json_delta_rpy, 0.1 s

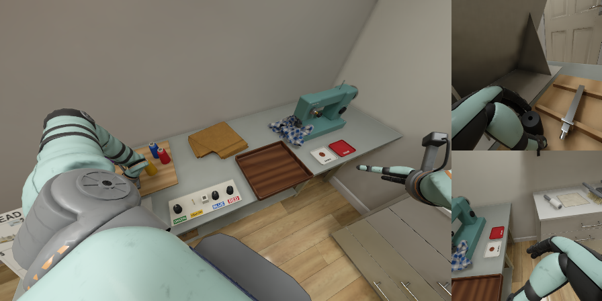R 470 -167 340, 45 59 -67, 49 -79 -36, 81, tips 13 -10 103, 18 89 104, 3 90 105. L 63 634 33, -23 51 -83, 91 41 0, 42, tips 13 -11 105, 17 -66 105, 3 -66 105. Base. Head 32 47. Camera 82 44 683, 55 36 -76, 53 -85 -2

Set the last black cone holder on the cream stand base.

{"left": {"grip": 0.43, "thumb": {"thumb_x": 0.0, "thumb_y": -1.4, "thumb_z": 0.0}, "index": {"index_x": 0.0, "index_y": 1.8, "index_z": 0.0}, "middle": {"middle_x": 0.0, "middle_y": 1.8, "middle_z": 0.0}}}
